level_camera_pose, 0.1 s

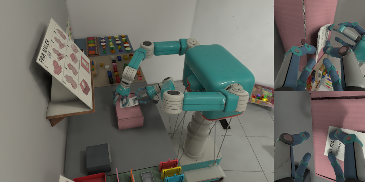R -109 837 903, -33 94 -8, 80 24 -56, 58, tips 0 -35 123, 35 0 123, 0 36 123, -35 0 123. L 8 831 930, -88 48 -5, -24 -52 -82, 27, tips 0 19 123, 19 0 123, 0 -21 122, -19 0 123. Base. Camera 1721, 0 64 77, 100 0 0
R473709476467594492580524444058t500500500i500500500m500500500r500500500 L502708482412548495476448418027t500500500i500500500m500500500r500500500 B500500500

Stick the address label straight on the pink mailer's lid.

R472711476466594493579524444061i507500501m500503501 L501708481411546498474447419026m500501501
